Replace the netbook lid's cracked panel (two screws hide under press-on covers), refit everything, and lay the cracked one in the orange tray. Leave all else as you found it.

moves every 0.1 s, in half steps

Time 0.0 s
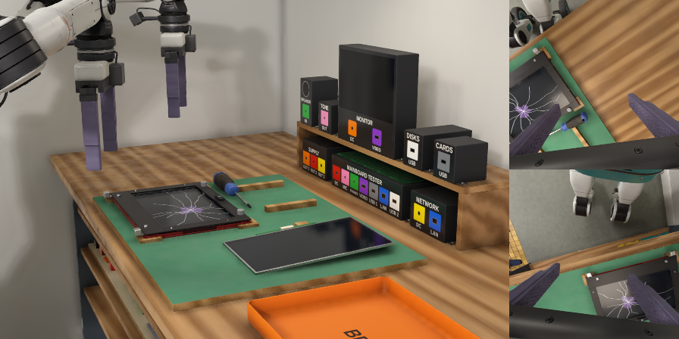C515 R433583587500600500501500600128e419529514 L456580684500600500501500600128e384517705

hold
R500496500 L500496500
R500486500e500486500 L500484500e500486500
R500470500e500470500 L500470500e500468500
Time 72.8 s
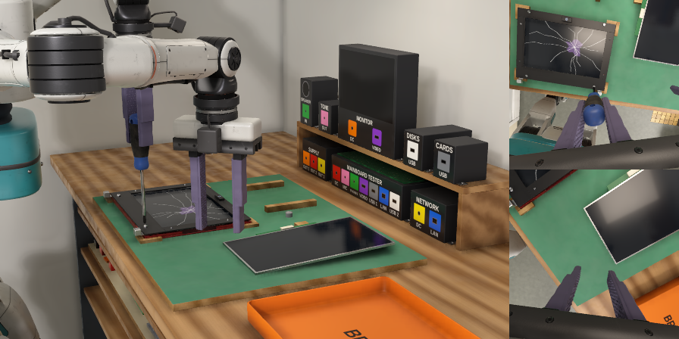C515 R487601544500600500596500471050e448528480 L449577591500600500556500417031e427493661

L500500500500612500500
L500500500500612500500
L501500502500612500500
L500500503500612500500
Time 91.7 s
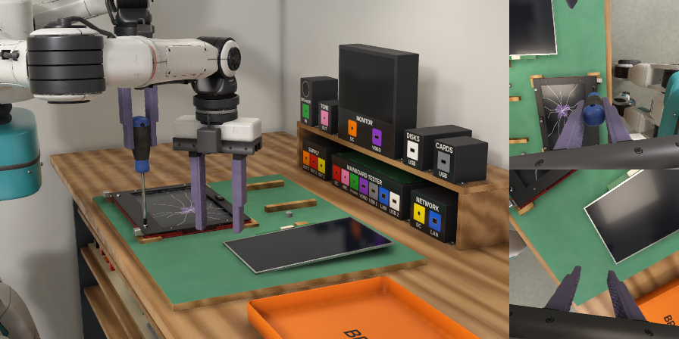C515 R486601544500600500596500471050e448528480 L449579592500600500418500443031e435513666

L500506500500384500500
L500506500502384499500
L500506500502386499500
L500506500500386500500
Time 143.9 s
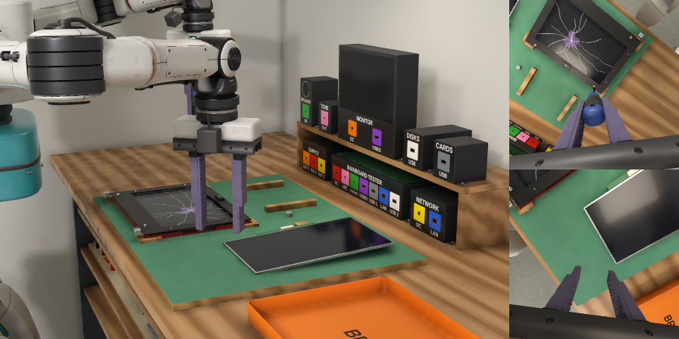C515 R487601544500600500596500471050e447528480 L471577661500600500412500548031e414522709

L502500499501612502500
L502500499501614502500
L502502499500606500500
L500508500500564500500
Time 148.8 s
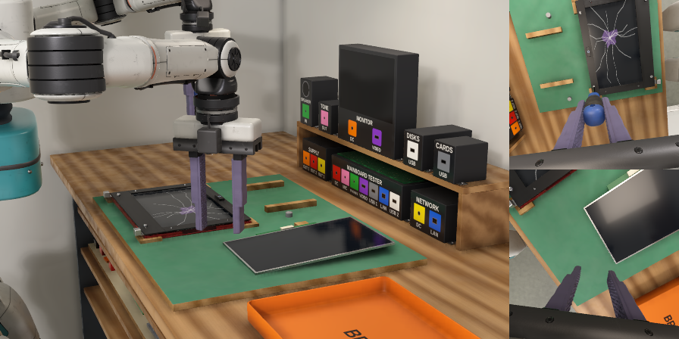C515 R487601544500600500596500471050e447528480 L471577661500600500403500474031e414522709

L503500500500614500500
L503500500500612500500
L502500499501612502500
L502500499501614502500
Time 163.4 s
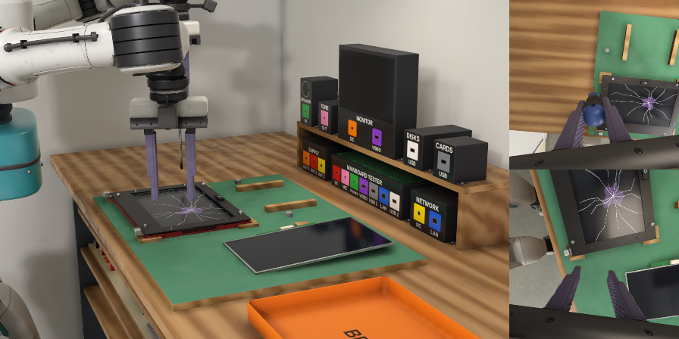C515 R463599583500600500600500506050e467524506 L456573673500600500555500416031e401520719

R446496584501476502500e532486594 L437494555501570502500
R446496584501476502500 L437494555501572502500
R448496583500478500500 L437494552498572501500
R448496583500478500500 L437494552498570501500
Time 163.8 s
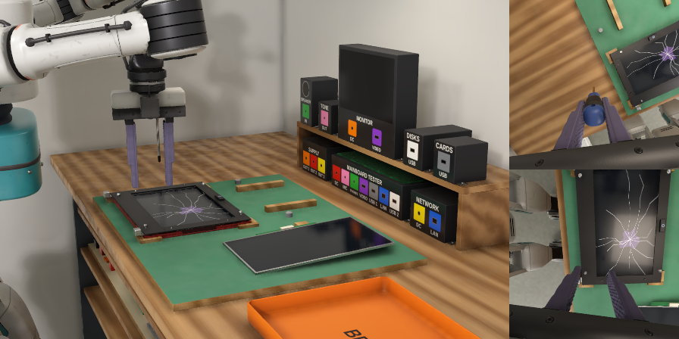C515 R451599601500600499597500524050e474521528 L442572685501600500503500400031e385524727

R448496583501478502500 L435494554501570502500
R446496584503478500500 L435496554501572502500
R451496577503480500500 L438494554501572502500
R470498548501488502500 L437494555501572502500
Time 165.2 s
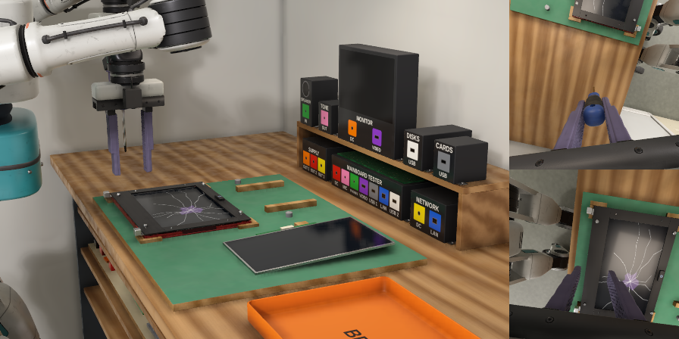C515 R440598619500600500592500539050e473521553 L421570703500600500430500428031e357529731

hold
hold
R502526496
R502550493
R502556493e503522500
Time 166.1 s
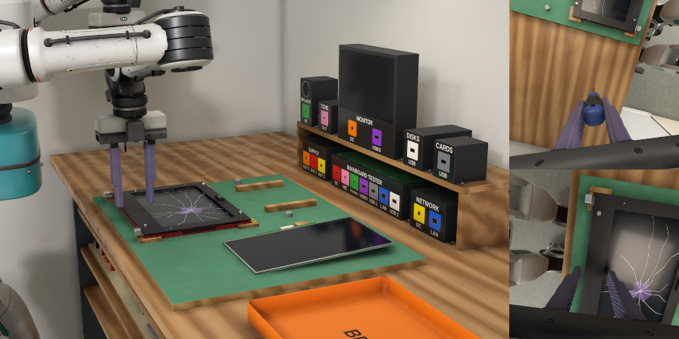C515 R440614617500600500592500539050e474529553 L421570703500600500431500428031e357529731

R500522500
R500512500
hold
hold
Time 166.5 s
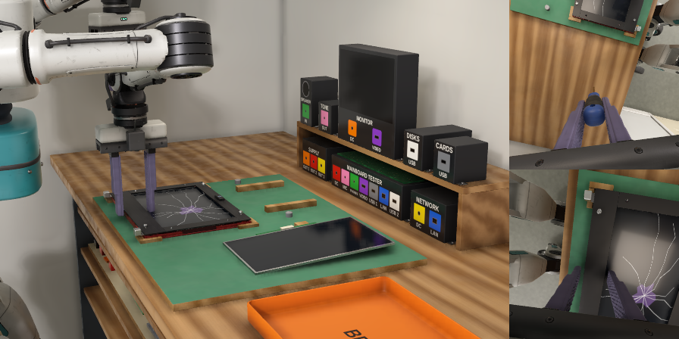C515 R441618618500600500592500539050e474531553 L421570703500600500431500428031e357529731

R500498500500500500460
R500498500500500500460
R500500500500500500460
R500500500500500500460
R500500500500500500490
R500500500500500500490
R500500500500500500490
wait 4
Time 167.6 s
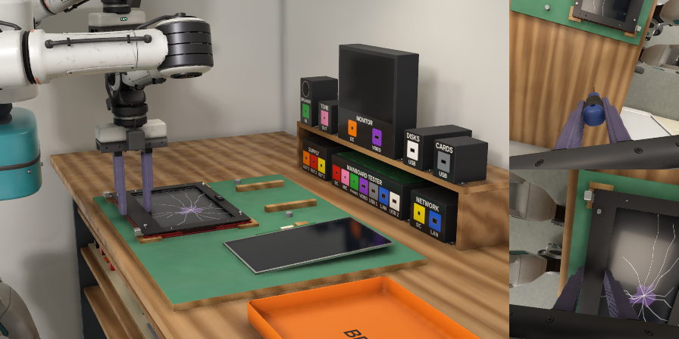C515 R441617618500600500592500539038e474531553 L421570703500600500431500428031e357529731

R500496500
R500490500
R500488500
R500490500
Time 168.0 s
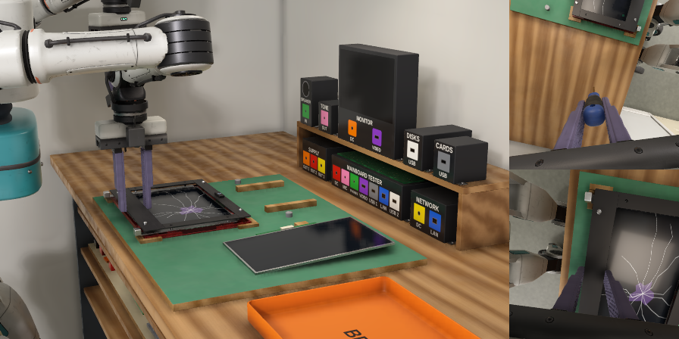C515 R441616618500600500592500539038e474530553 L421570703500600500431500428031e357529731

R500494500
hold
R500498500
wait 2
R500494500
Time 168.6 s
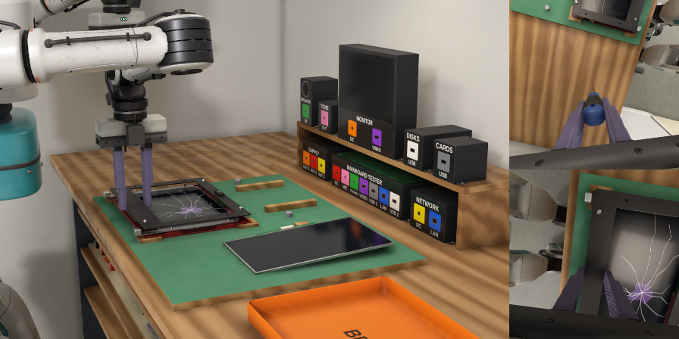C515 R441615618500600500592500539038e474530553 L421570703500600500431500428031e357529731

R504488502
R524478509
R549472516498500501500
R576482524
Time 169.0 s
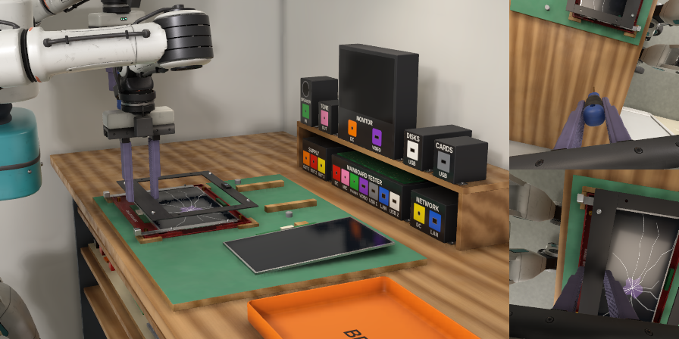C515 R446610619499600499592501539038e474528552 L421570703500600500431500428031e357529731

R596496531500500503500
R601502531498500504500
R603502532
R603502532498500501500
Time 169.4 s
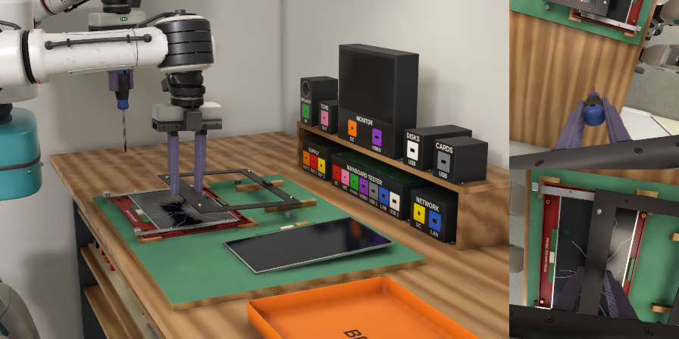C515 R468610626495600498592505539038e474530553 L421570703500600500431500428031e357529731

R603502532500500503500
R603502535500500503500
R598506534498500501500
R575516525
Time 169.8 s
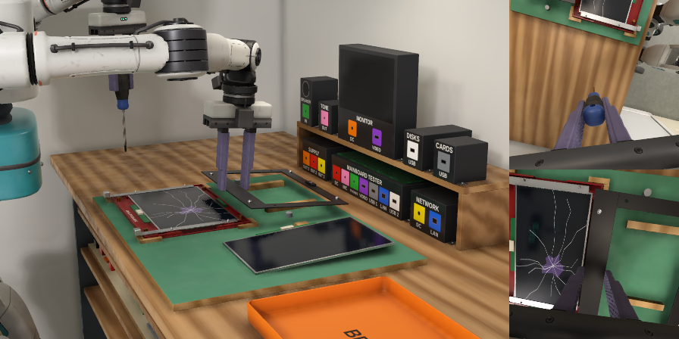C515 R491611633491600497592510539038e471534565 L421570703500600500431500428031e357529731

R550528518500500497500
R526528509
R508522503499500498512
R501512502
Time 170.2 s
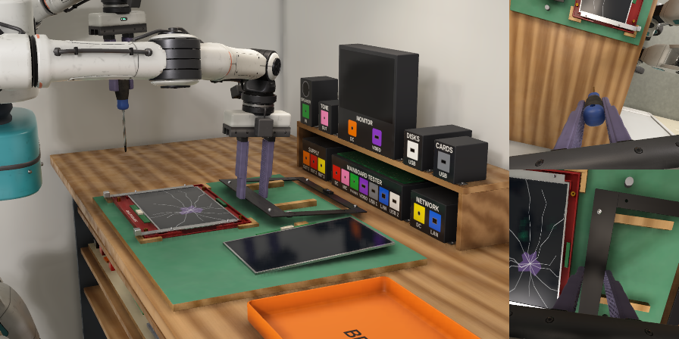C515 R497616635491600496592509539038e468538572 L421570703500600500430500428031e357529731

hold
hold
hold
hold
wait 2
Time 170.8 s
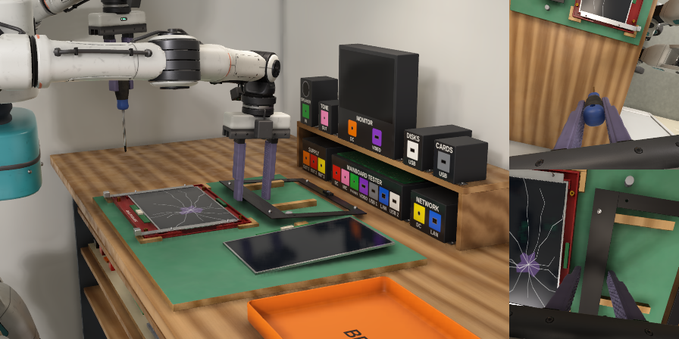C515 R497617635492600496592509539050e468539572 L421570703500600500431500428031e357529731

R500486500
R497474497500500500480
R483468483
R465468466502500499500
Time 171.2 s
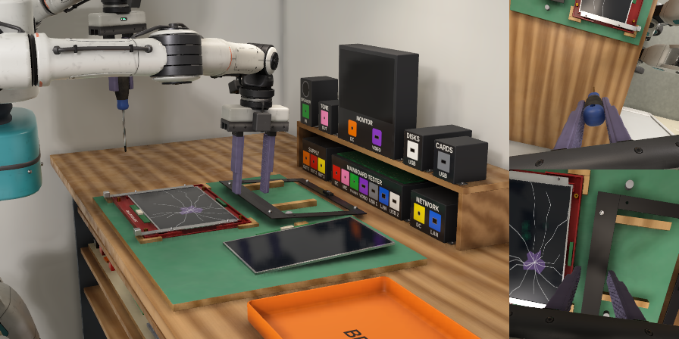C515 R496612634492600496592509539050e469536569 L421570703500600500431500428031e357529731

R451476447
R438488435502500499500
R431494430502500499500e517478410
R430494429500500500500e510478417
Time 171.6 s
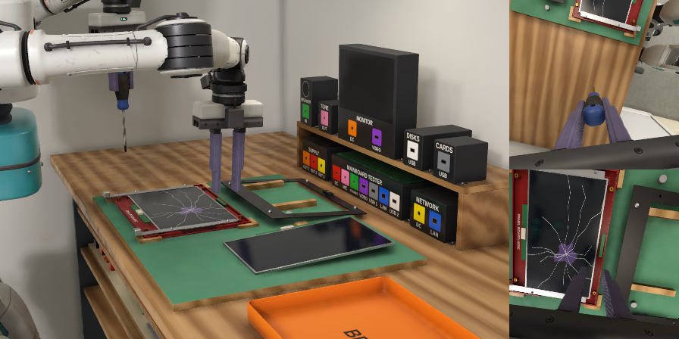C515 R483608621495600498592505539030e475530549 L421570703500600500431500428031e357529731

R430494429500500500500
R430494429502500499500
R431494430
R430494429499500498500
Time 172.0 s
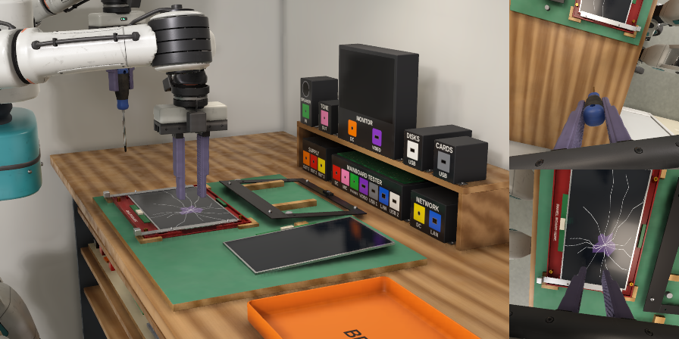C515 R467607605497600500592503539030e475527532 L421570703500600500431500428031e357529731

R430494429499500498500
R431494430499500498500
R431494430500500497500e486488448
R435494435e486490448
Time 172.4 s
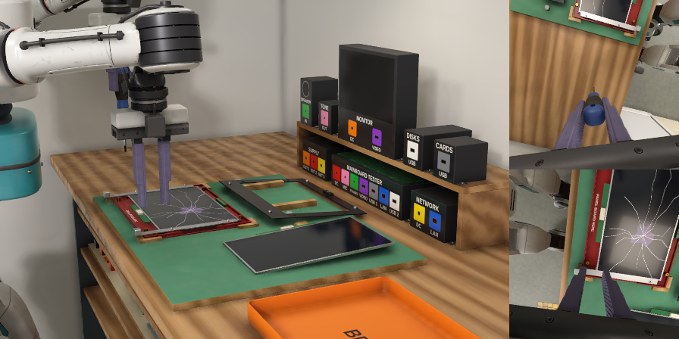C515 R452605590500600500592500540030e472525519 L421570703500600500431500428031e357529731

R460496460e492498470
Re499500493
R499502498
R500502500
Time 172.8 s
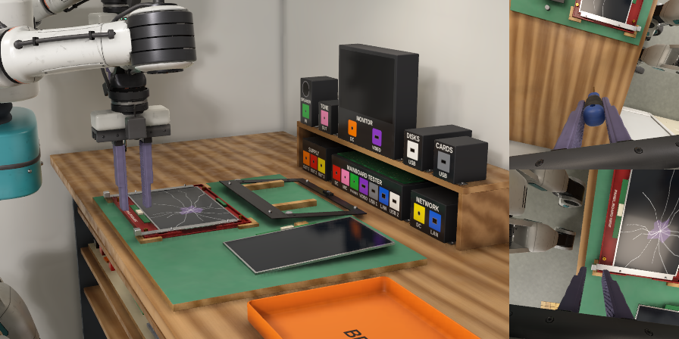C515 R447605585500600500592500539030e471524515 L421570703500600500431500428031e357529731

hold
hold
R500522500
R500544500
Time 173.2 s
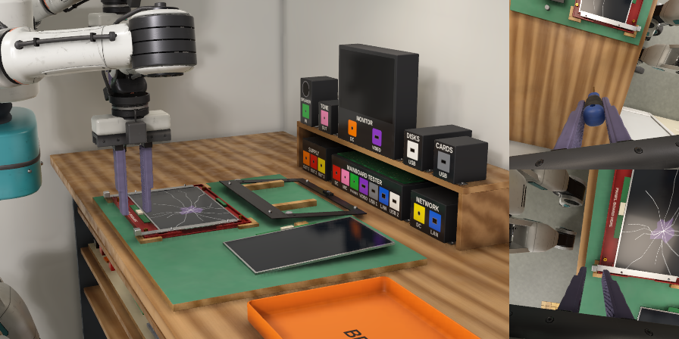C515 R447608584500600499592500539030e471526515 L421570703500600500431500428031e357529731

R500544500
R500536500
R500528500
R500522500
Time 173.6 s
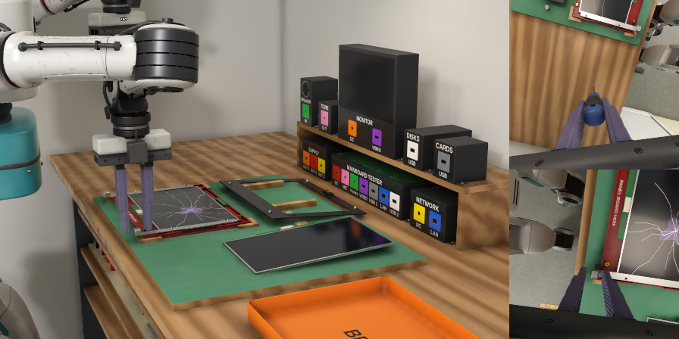C515 R446616584500600499592500539030e472531516 L421570703500600500431500428031e357529731

hold
R500502500
R500500500502500499470
hold
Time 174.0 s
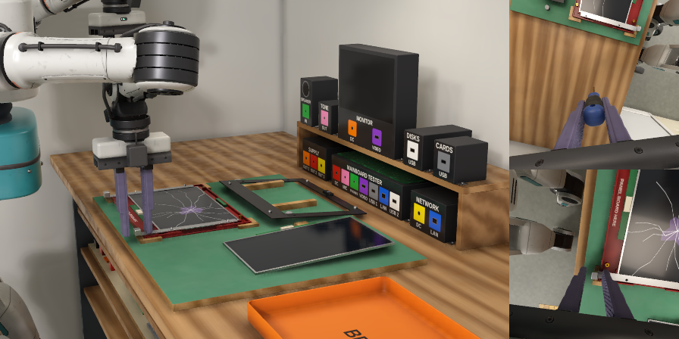C515 R446617585500600500592500540030e472532516 L421570703500600500431500428031e357529731

hold
hold
hold
hold
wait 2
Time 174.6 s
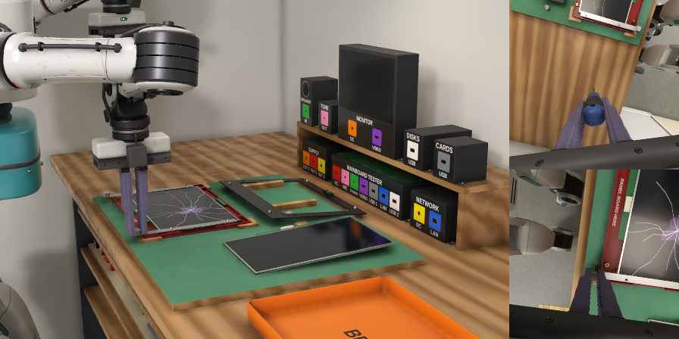C515 R446617585500600500592500540011e472532516 L421570703500600500431500428031e357529731

R500488500
R505476496
R523474480
R541484464e479482449
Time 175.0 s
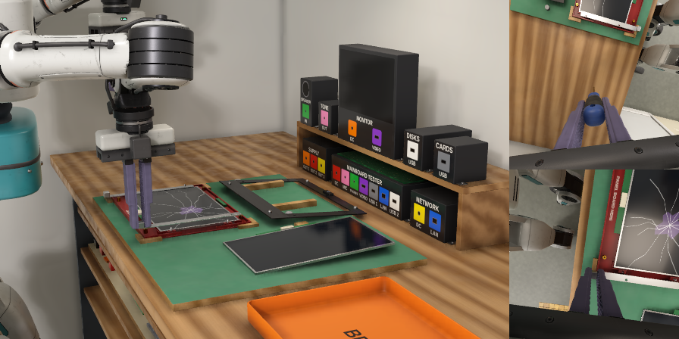C515 R450612582500600500592500540011e471529512 L421570703500600500431500428031e357529731

R545510461
R539534466
R521534479
R506522495500500500515
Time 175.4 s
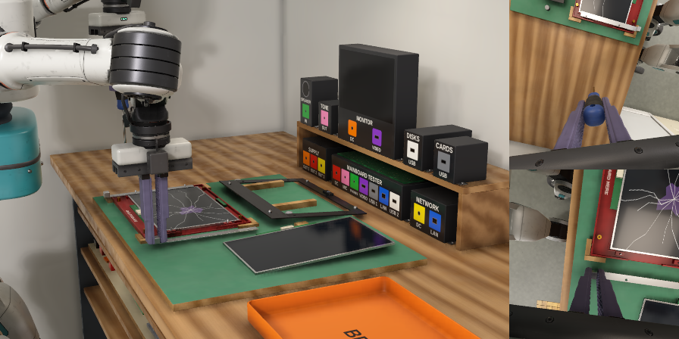C515 R456618575500600500592500539011e467531503 L421570703500600500431500428031e357529731

R500512500
hold
hold
hold
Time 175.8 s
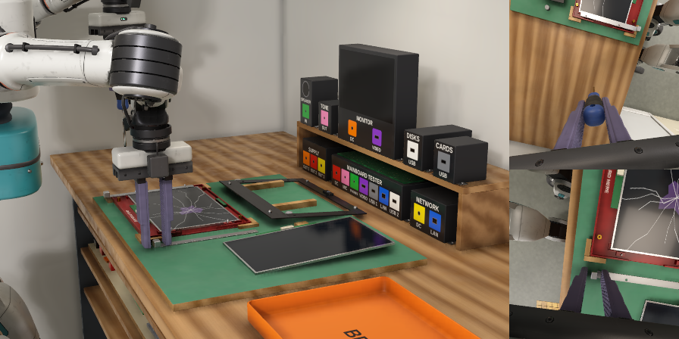C515 R456619576500600500592500539026e467532504 L421570703500600500431500428031e357529731

hold
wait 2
R500486500
R498474504500500500504
R489468521503500500500
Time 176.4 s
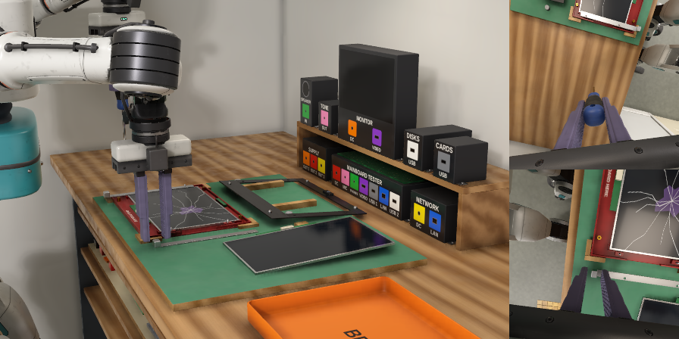C515 R456615576500600501592500539026e467530504 L421570703500600500431500428031e357529731

R476466545505500503500
R463474570510500505500
R454484588512500505500e527494567
R451490593514500507500
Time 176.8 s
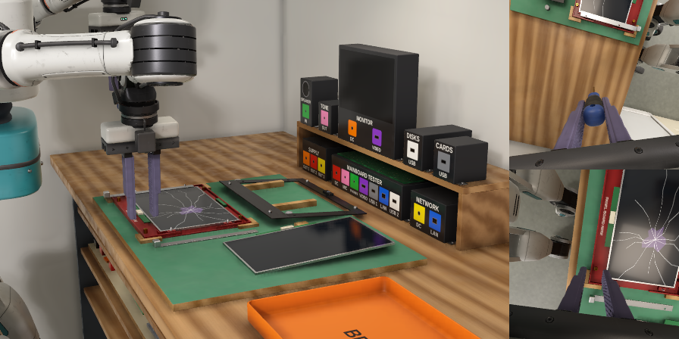C515 R448610593497600508592500540030e471528515 L421570703500600500431500428031e357529731

R451490596514500507500
R450488594515500508500
R450488594517500507500
R451488593515500505500e505506578
